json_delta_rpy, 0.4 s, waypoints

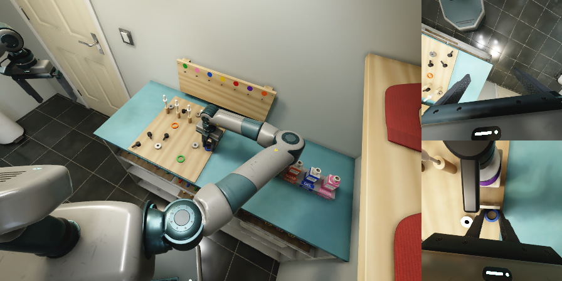R 520 -360 28, 0 0 -100, -61 -79 0, 41. L 640 289 307, 0 0 -100, 0 100 0, 128. Base. Camera -26 -279 894, 56 -9 -82, -11 -99 4

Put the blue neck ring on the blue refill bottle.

{"right": {"position": {"x": -27.5, "y": -54.3, "z": 70.4}, "rotation": {"roll": -1.1, "pitch": -1.2, "yaw": 0.0}, "grip": 0.24}, "left": {"position": {"x": -0.2, "y": 0.3, "z": 0.1}, "rotation": {"roll": 0.0, "pitch": -0.1, "yaw": 0.0}}, "base": {"forward": 0.0, "left": -0.1, "turn_left": 0.0}}
